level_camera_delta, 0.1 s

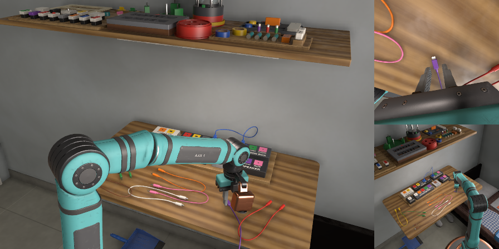R 169 840 932, 0 100 0, 96 0 27, 28. Base. Camera 864, 0 48 88, 100 -1 0

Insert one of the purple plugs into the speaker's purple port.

R499510500500500500500 B500500500
